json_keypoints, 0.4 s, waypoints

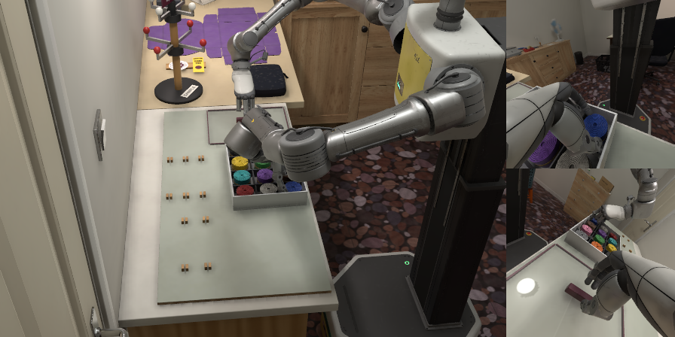R 530 -371 63, 0 0 -100, 1 100 0, 29, tips 15 28 134, 25 73 135, 7 73 135, -11 44 71. L 437 18 59, -32 30 -90, 69 72 0, 30, tips 13 -18 134, 17 -79 135, 7 -49 68, -11 -47 60. Base. Camera 698 1384 1217, -8 -78 -62, -99 10 0
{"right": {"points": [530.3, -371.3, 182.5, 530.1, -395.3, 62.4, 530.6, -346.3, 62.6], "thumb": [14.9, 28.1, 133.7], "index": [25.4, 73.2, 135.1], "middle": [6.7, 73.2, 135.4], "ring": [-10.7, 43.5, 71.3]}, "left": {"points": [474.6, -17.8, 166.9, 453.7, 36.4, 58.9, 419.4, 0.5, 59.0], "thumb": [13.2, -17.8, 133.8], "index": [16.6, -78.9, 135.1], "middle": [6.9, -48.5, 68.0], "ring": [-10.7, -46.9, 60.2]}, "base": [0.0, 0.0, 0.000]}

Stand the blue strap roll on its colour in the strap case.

{"right": {"points": [529.7, -370.9, 159.5, 529.5, -390.0, 39.4, 530.0, -350.9, 39.6], "thumb": [15.2, 32.6, 134.7], "index": [25.4, 67.4, 136.1], "middle": [6.7, 65.7, 135.4], "ring": [-10.6, 43.5, 71.4]}, "left": {"points": [474.5, -19.7, 163.1, 454.2, 35.1, 55.2, 418.8, -1.9, 55.2], "thumb": [13.2, -16.8, 133.9], "index": [16.3, -80.1, 135.2], "middle": [6.9, -48.5, 67.9]}, "base": [0.0, 0.2, 0.000]}
